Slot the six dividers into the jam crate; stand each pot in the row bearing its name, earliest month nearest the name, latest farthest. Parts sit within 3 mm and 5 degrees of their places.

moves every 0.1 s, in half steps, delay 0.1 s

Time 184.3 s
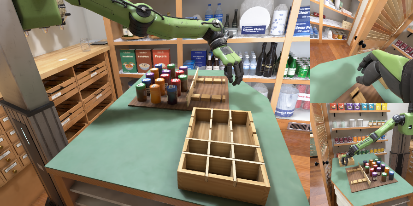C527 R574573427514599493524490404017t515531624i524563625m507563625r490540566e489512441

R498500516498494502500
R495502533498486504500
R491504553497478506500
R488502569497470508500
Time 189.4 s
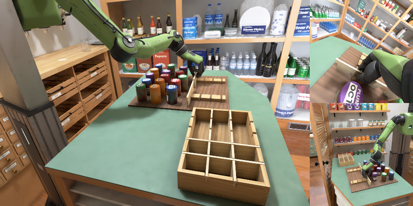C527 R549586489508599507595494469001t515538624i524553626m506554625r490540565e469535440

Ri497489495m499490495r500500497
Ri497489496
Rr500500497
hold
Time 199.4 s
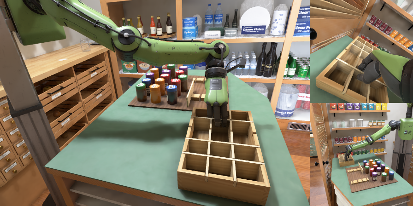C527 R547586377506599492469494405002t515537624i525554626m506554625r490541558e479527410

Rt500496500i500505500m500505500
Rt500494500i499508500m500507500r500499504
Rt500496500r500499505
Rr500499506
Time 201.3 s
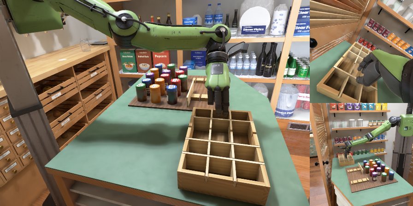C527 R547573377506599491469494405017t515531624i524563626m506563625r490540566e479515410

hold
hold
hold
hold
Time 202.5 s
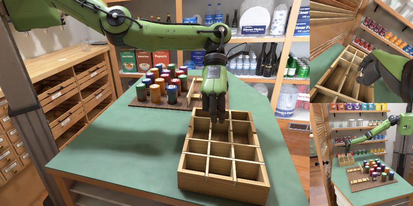C527 R541572364505599491462494408017t515531624i524563626m506563625r490540566e475513403

hold
hold
hold
hold
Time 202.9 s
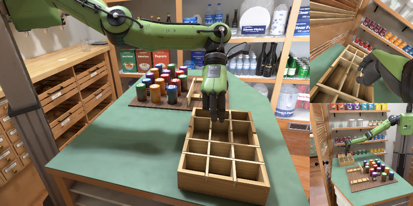C527 R541572365505599491462494408017t515531624i524563626m506563625r490540566e475513403

hold
R503500512500492502500
R506502526500484504500
R508504539503476508500
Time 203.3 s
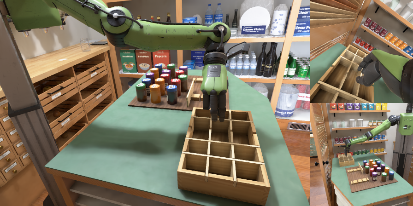C527 R542572367505600492466494406017t515531624i524563626m506563625r490540566e475513403

R511506551503468508500
R512504559503464508500
R510504559503462508500
R508502560503462508500
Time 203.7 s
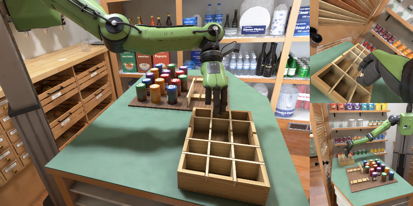C527 R544573377501600494488494401017t515531624i524563626m506563625r490540566e472518404

R508502560503462506500
R506500560500462504500
R506500560500460504500
R504502562502460504500
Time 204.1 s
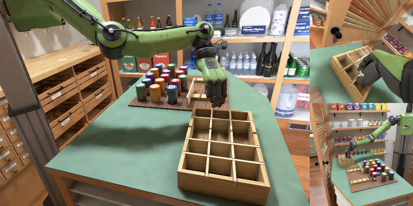C527 R545573390498600494516495402017t515531624i524563626m506563625r490540566e468523404

R502502562502462504500
R498500562502462502500
R496500563500462502500
R494500563500462500500
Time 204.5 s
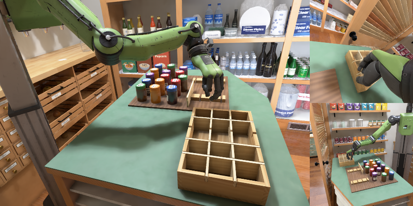C527 R545573402498600494543496410017t515531624i524563626m506563625r490540566e464527404

R494498563500462500500
R490498565500462500500
R488498565500462498500
R486500566500462498500
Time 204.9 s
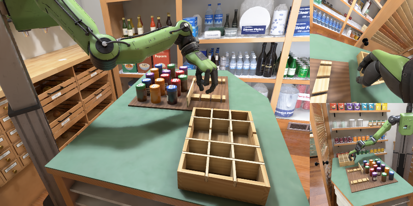C527 R543573415499600494567496425017t515531624i524563626m506563625r490540566e460531404

R484502566502460498500
R480504566502462498500
R476508567502462496500
R474510567502462496500
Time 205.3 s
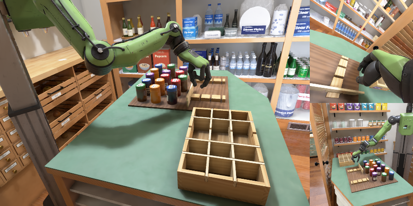C527 R539573428503600494584495447017t515531624i524563626m506563625r490540566e455535404

R474512563502466496500
R479510550502474498500
R483508536502482498500
R492506521502490498500
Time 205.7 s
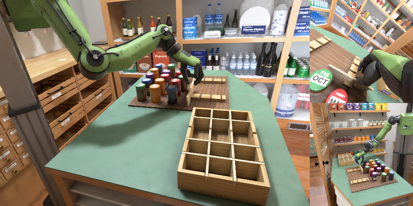C527 R535575440506600496594493467017t515531624i524563626m506563625r490540566e449539405

R497504508
hold
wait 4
R502500502
hold
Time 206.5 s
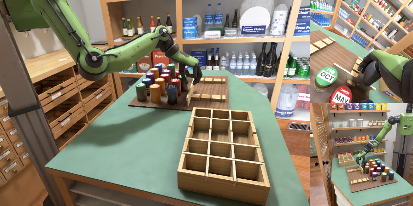C527 R534576441507600497595493470017t515531624i524563626m506563625r490540566e448540405

hold
hold
R498512498500500500500
R496526496502500500500
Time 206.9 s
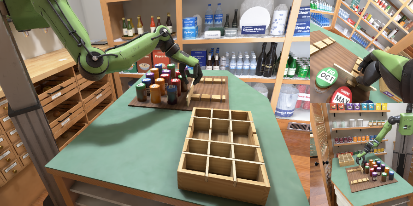C527 R535576442507600498595493470017t515531624i524563626m506563625r490540566e448540406

R496538498504500500500
R498540500506500499500
R500536500
R500526500504500500500
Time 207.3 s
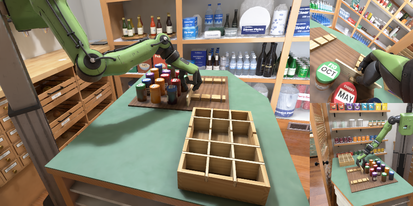C527 R534583441507600501595494470017t515531624i524563626m506563625r490540566e446541406

R500514500
hold
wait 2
Rt500504500i500494499m500496500
hold
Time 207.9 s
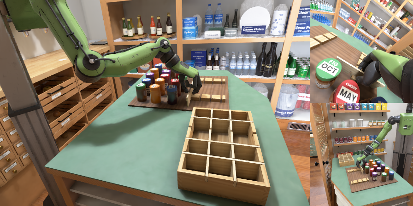C527 R534586441507600502595494469017t515531624i524563626m506563625r490540566e445542406

Ri500494500m500496500
Rt500503500i500496500m500495500
Rt499503500i500496500
Ri500495500m500495500
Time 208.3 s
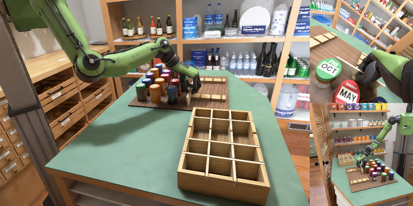C527 R534586441507600502595494469008t516535624i524557625m506558625r490540566e445542406

Rt500503500i500495500m500495500
Rt500499500i499500500m500495500
Rt501507498i499497498m500498498r500500499
Rt502516494i498494497m500496496r500500497
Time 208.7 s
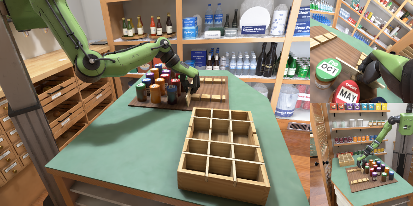C527 R534586441507600502595494469003t515535625i524553626m506553626r490540566e445542406

Rt502523491i498491496m500493495
Rt502520492r500500497
Ri498490496m499491496r500500497
hold
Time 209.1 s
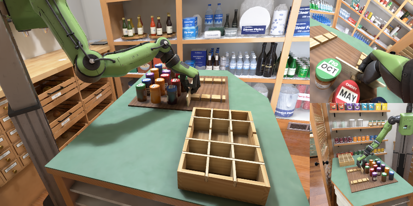C527 R534586441507600502595494469000t515539623i524553625m507554625r490540563e445542406

Rr500500497
Rr500501497
hold
Rt503518493
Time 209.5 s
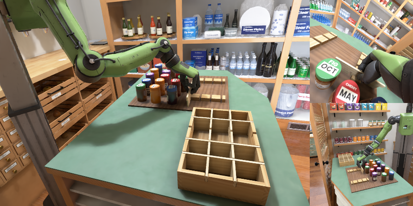C527 R534586441507600502595494469000t515538623i524553625m506553625r490541559e445542406

hold
hold
hold
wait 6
R498484500500500498500
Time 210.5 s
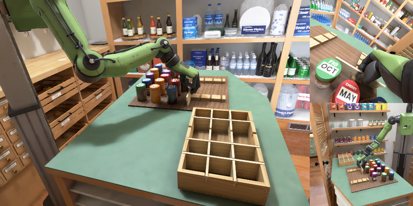C527 R534586441507600502595494469000t516538624i524553625m506553625r490541558e445542406

R498466502498502498500
R500444502498504496500
R500428502498506496500
R500420500496506496500
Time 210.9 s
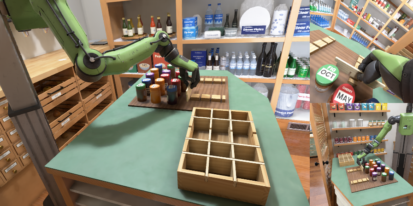C527 R534578441509600501594492468000t516538624i524553625m506553625r490541558e446541405

R498424500496506496500
R498442500498506496500
R500460502
R500480502
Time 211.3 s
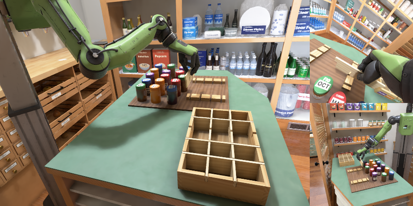C527 R534564441512599498592488464000t516538624i524553625m506553625r490541558e450538403

hold
hold
hold
R507502489500508502500
R514506477500516504500
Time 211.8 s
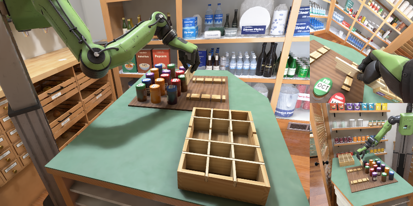C527 R534562441512599498592488464000t516538624i524553625m506553625r490541558e451537404

R522508462502526504500
R526510451502532504500
R527508443502536504500
R526508439502538502500
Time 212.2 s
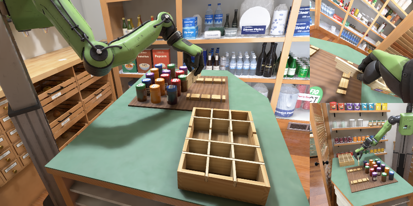C527 R538564434509600498585491449000t516538624i524553625m506553625r490541558e454535404

R526506437502540502500
R526504435502540502500
R524504433500538500500
R520504432500538500500
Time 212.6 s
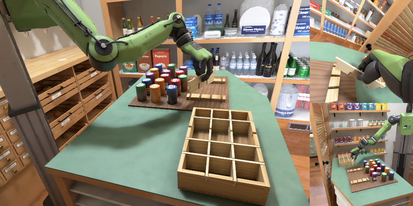C527 R543565422506600498568494427000t516538624i524553625m506553625r490541558e460532404

R517502428500538500500
R517502428500538500500
R513502426500538500500
R509500427500538498500
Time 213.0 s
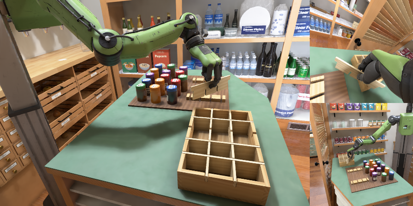C527 R548567407505600497545495411000t516538624i524553625m506553625r490541558e464527404

R505500427500538498500
R501498428500540498500
R497498428500540498500
R493500428500538498500
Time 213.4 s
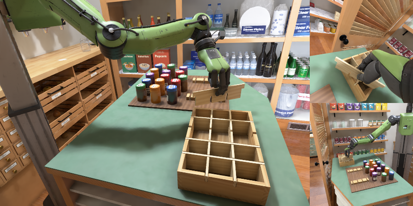C527 R549567392505600495518495402000t516538624i524553625m506553625r490541558e469522403

R489502427500538500500
R485506425500538500500
R479512424500538498500
R475516426498534498500
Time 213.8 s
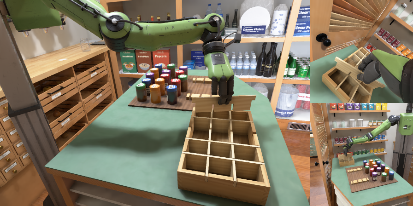C527 R547568377503600495490495401000t516538624i524553625m506553625r490541558e473516403

R476516442500526500500
R480512460500518500500
R488506479500510500500
hold
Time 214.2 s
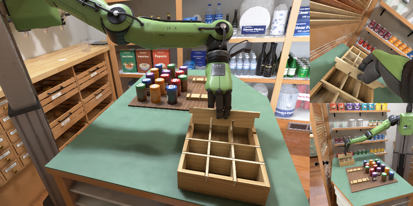C527 R543571364503600494471495405000t516538624i524553625m506553625r490541558e476511403

hold
hold
R500498502
R500498504498500498500
hold
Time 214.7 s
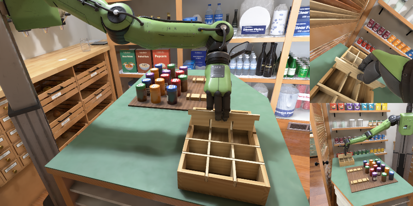C527 R542571363503600494469495405000t516538624i524553625m506553625r490541558e476511403

hold
R500498500
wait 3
R500504500
R500518500e500518500
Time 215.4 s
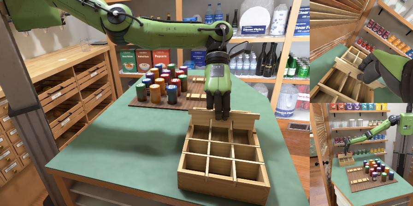C527 R542571364503600493469494405000t516538624i524553625m506553625r490541558e476512402

R500532502e500534500
R500540502e500542500
R502532500e500534500
R500518500
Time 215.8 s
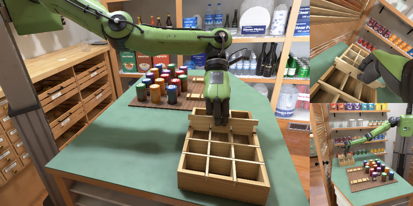C527 R542577364503600493469494405000t516538624i524553625m506553625r490541558e476517402

hold
hold
hold
hold
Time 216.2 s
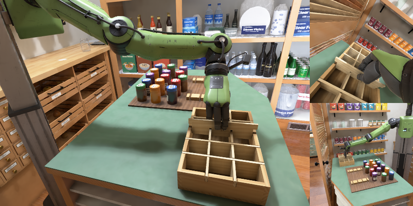C527 R542579364503600493469494405000t516538624i524553625m506553625r490541558e476520402

hold
R500508500e500508500
R500522500e500524500
R500534500e500536500
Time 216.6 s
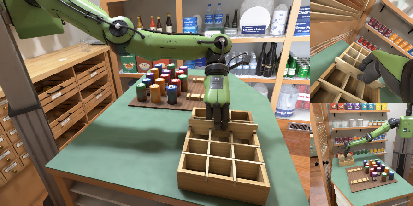C527 R542580364503600493469494405000t516538624i524553625m506553625r490541558e476520402

R500536500e500536500
R500524500e500526500
hold
hold
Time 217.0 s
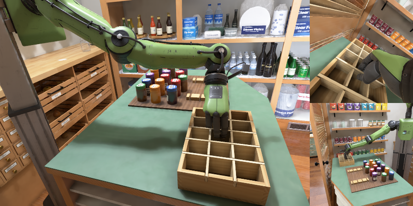C527 R543586363503600493469494405000t516538624i524553625m506553625r490541558e476527402

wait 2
Rt502515495i498492497m499493497
Rt501506498i499497499m500497499
Rt500499500i500501500m500501500
Rt500498500i500502500m500502500
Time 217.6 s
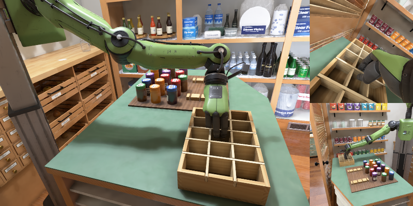C527 R542586364503600493469494405001t516538624i524553625m506554625r490541558e476527402

Rt500497500i500503500m500503500
Rt500496500i500504500m500504500
Rt500494500i500507500m500507500r500499503
Rt500497500r500499505
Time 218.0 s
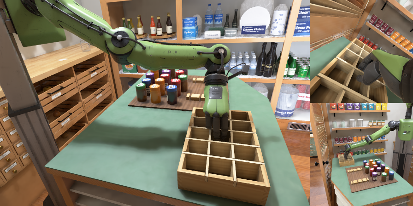C527 R542587363503600493469494405008t515534624i524557625m506557625r490541558e476527402

Rr500499506
Ri499502500r500500505
Rm500501500
Rt500499500
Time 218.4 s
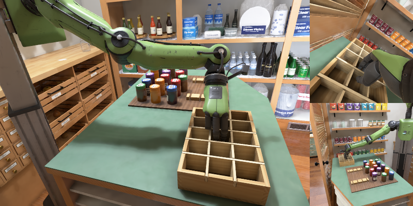C527 R542587364503600493469494405016t515531624i524562625m506562625r490540565e476527402

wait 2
R500496500
R500484500e500484500
R500466502e500466500
R500452502e500454500
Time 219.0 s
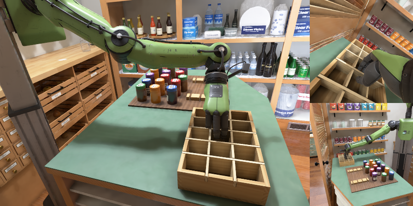C527 R543584363503600493469494405017t515531624i523562625m506563625r490540566e476526402

R498448502e500454498
R498450500e500454500
R498462498e500456502
R498478500e500470502
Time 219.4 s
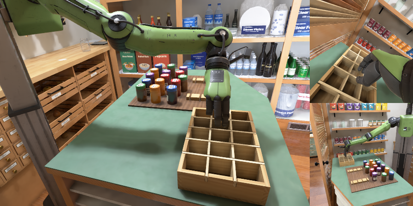C527 R543574364503600493469494405017t515530624i523562625m506563625r490540566e476517402

hold
R500500502
R502500500
hold
